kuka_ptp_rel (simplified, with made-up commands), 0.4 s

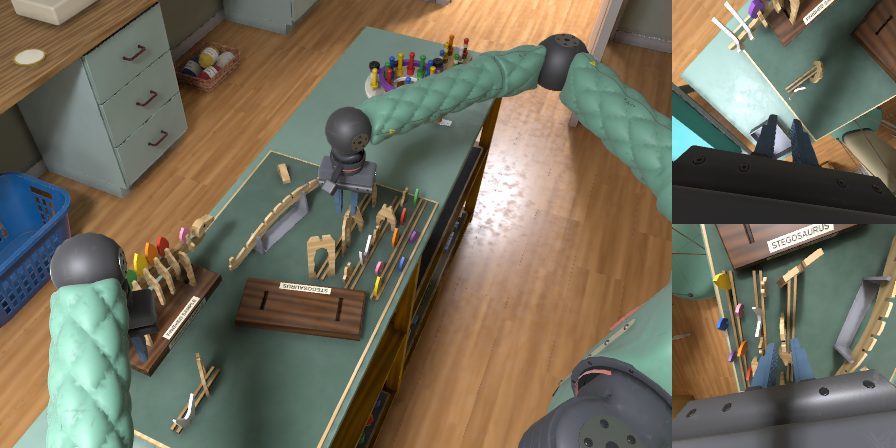R joints 93 27 -91 104 -88 89 -48, 722 34 153, 0 0 -100, 81 59 0, 20. L joints 101 82 -87 111 97 -103 3, 627 566 276, 0 0 -100, -46 -89 0, 20. Torso joints 562. Camera 77 653 1069, 50 -46 -73, -67 -74 0

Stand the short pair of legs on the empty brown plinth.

R: PTP_REL {A1 -1.27, A2 -0.04, A3 -1.94, A4 0.18, A5 -2.13, A6 -1.82, A7 6.58}
